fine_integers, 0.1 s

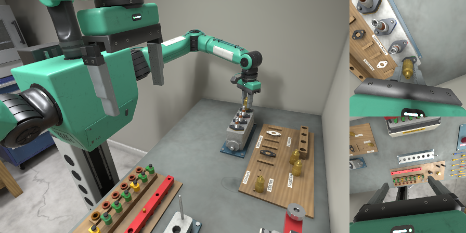R 465 -186 474, 0 0 -100, 0 -100 0, 110. L 522 476 143, 0 0 -100, -75 66 0, 28. Base. Camera 674 -411 592, -47 73 -50, 87 49 -9
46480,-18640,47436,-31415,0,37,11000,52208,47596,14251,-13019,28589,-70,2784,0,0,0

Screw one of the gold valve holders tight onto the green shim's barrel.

46447,-18605,47455,-31408,0,18,11000,52130,47538,14226,-12891,28636,57,3985,16,-13,0
